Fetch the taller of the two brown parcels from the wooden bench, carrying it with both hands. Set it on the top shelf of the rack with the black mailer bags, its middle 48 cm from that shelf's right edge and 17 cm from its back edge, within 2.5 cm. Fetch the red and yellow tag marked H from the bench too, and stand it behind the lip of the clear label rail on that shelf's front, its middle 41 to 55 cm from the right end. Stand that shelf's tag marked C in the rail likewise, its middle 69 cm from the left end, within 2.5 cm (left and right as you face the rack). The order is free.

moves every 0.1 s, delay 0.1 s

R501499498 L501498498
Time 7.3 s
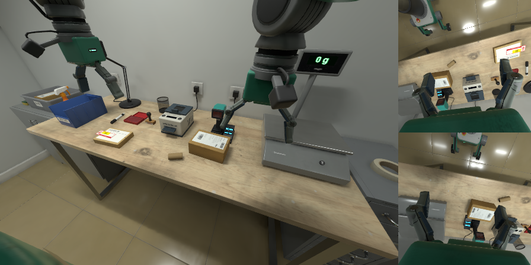C535 R532545314500600500407500538116e570463242 L433534344500600500407500538116e466458268 E523536

E490504
E465514
E436526
E417534
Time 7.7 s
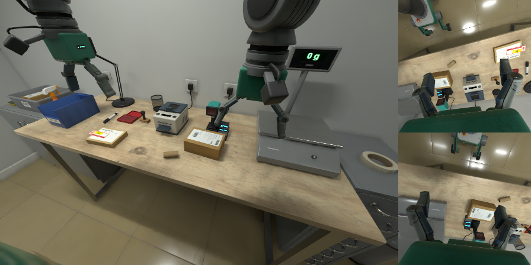C536 R526545316500600500405500531116e569462247 L425534339500600500405500531116e463457266 E519537

E421533
E445523
hold
hold
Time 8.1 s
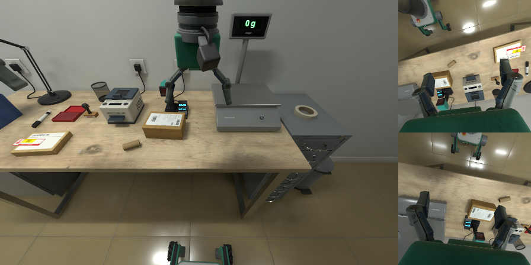C543 R500542320500600500400500502116e560460267 L396531313500600500400500502116e454455254 E501544

hold
R501498499
hold
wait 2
B500503500
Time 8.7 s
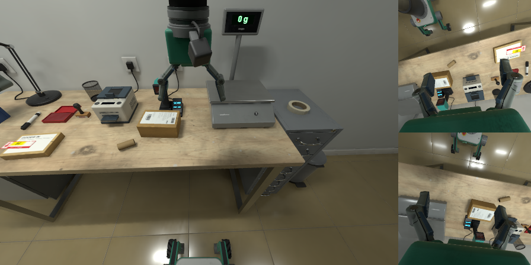C544 R498542320500600500400500499116e560459269 L394531310500600500400500500116e453455253 E500545

B499507500
B498513500
B497518500
L496500498 B496524500
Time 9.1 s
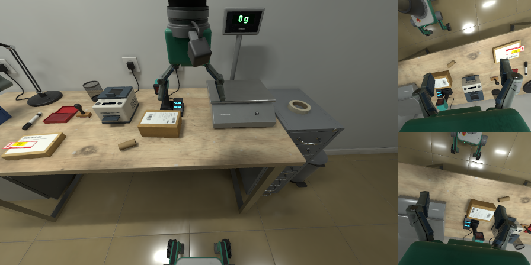C544 R497542320500600500400500499116e558459269 L394531310500600500400500499116e452455253 E500545

B496529501
B495534501
B494538501
B493542500
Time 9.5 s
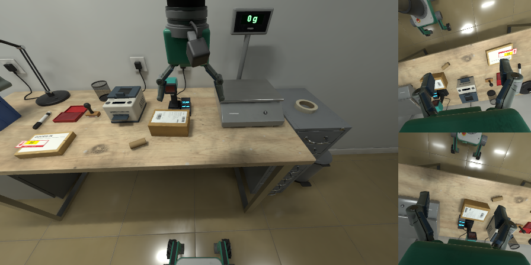C544 R497542320500600500400500499116e555460268 L393531310500600500400500499116e449455253 E500545

B493547501
B492551501
R498499499 B492555501
B491559501
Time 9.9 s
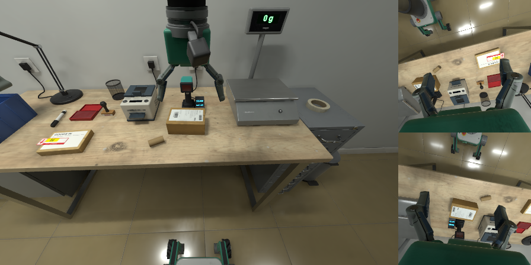C544 R497542320500600500400500499116e558460269 L393531310500600500400500499116e452455253 E500545

B491563501
B490566501
B490568501
B489570501
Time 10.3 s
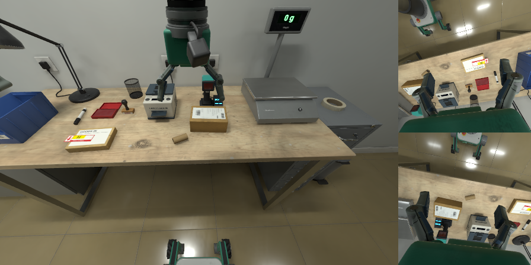C544 R497542320500600500400500499116e558460269 L394531310500600500400500499116e452455253 E500545

B489572501
B489574501
B489575501
B488577501
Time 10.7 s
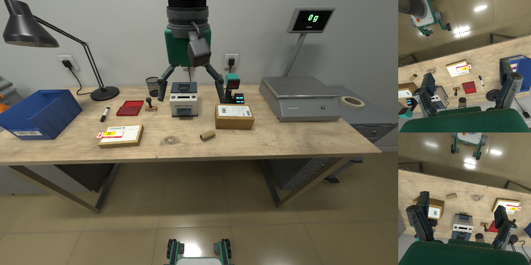C544 R497542320500600500400500499116e555459268 L394531310500600500400500500116e449455252 E500545

B488577501
B488577502
B489576502
B489576501
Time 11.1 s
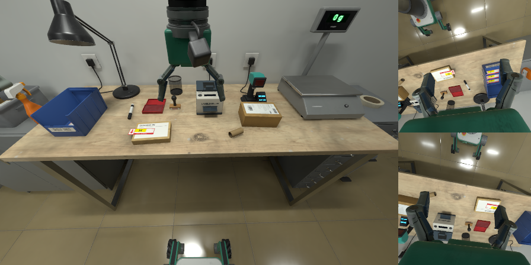C544 R497542320500600500400500499116e555459268 L394531310500600500400500500116e449455252 E500545

B489575501
B489574501
B489572501
B489570501
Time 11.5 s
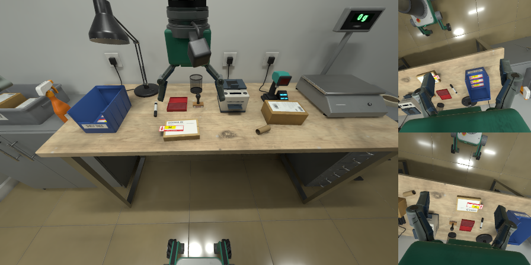C544 R497542320500600500400500499116e559460269 L394531310500600500400500500116e453455253 E500545

B490567501
B490564501
B491561501
B491558501
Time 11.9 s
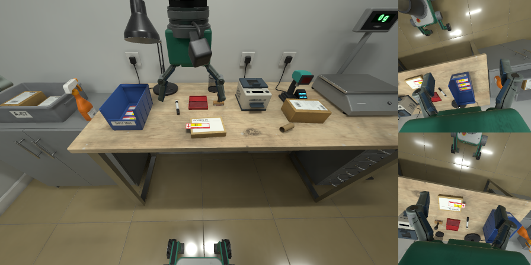C544 R498542320500600500400500499116e560459269 L394531310500600500400500500116e454455253 E500545

B492554501
B492551501
B493546501
B494542501
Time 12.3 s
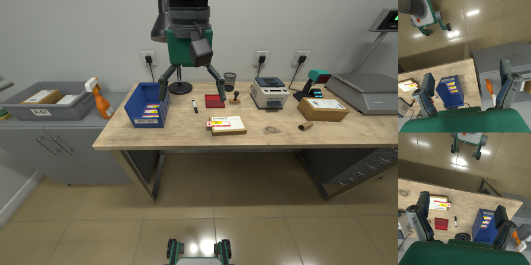C544 R498542320500600500400500499116e558459269 L395531310500600500400500500116e452455252 E500545

B495537501
B495532500
B496526500
B497521500
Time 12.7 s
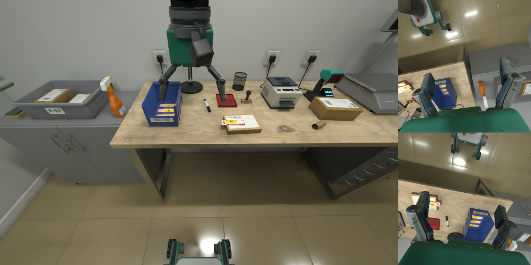C544 R498542320500600500400500499116e561459269 L395531310500600500400500500116e455455253 E500545

B498517501
B498511500
B499506500
hold
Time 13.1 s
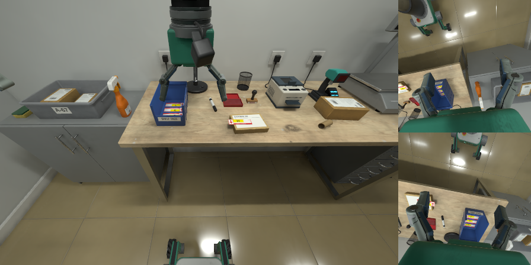C544 R499542320500600500400500499116e561459269 L395531310500600500400500500116e455455253 E500545

hold
hold
hold
hold
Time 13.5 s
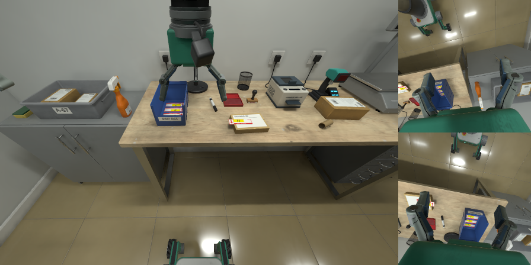C544 R498542320500600500400500499116e560459269 L395531310500600500400500500116e454455253 E500545

R500499499
R503502502502503502500
R508507505505507505500
R514513509509512509500
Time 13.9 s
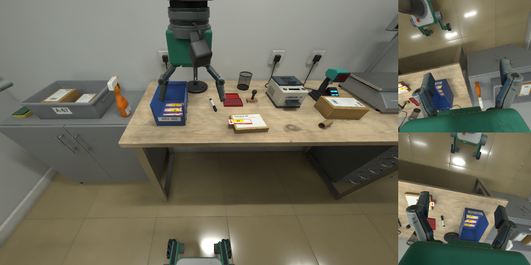C544 R498543321499600501400499501116e560459269 L394531310500600500400500499116e453455253 E500545

R519519514512517512500
R524525519515522515500
R526529522518525518500
R528530523519526519500
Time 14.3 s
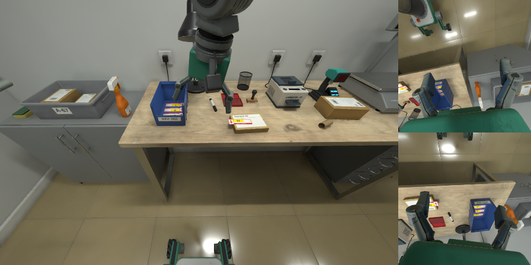C544 R505551327486597518404482523116e564456264 L394531310500600500400500500116e453455253 E500545

R528530523519526519500
R529530524519527519500
R529530524519527519500
R529530524519527519500e461522524
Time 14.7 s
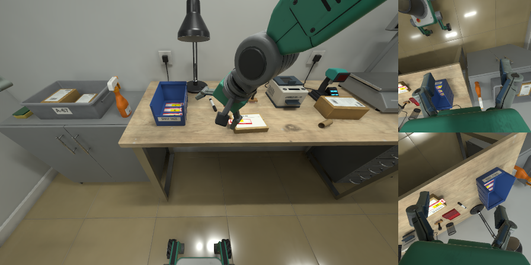C544 R516565337473582550428449546116e556456261 L394531310500600500400500500116e453455253 E500545

R529530524520527519500e477529541
R531530524520527518500e498537557
R531531523519527517500e517544567
R529528520517525516500e527548565
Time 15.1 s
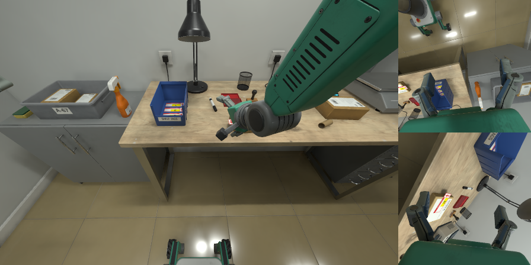C544 R529579349481555582470418548116e551471283 L394531310500600500400500500116e453455253 E500545

R525524516515521514500e521547552
R518517511511515510500e509537534
R511510506507510506500
R505503503504505503500
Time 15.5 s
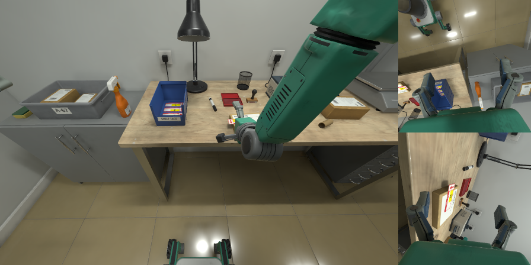C544 R537588355496537593497407536116e556486298 L394531310500600500400500500116e453454253 E500545

R502501500502502501500
hold
hold
hold
